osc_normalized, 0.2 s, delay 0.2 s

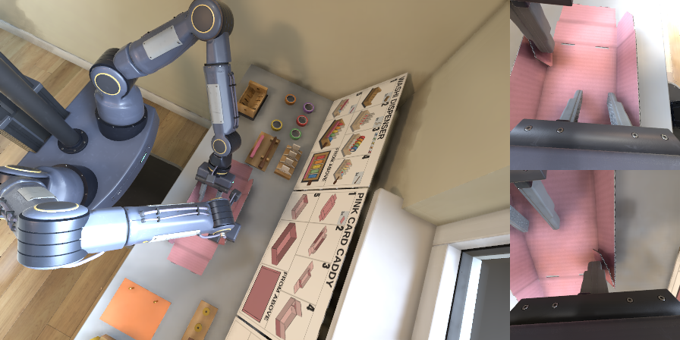R 526 -55 801, 0 0 -100, 100 2 0, 0. L 444 21 777, 1 -61 -79, -100 -1 0, 40. Base. Camera 604 -171 1684, -7 37 -93, 91 41 9

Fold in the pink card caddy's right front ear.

[-0.263, -0.095, 0.101, 0.000, 0.000, 0.000, 1.00, 0.000, 0.000, 0.000, 0.000, 0.000, 0.000, 0.27, 0.000, 0.000, 0.000]
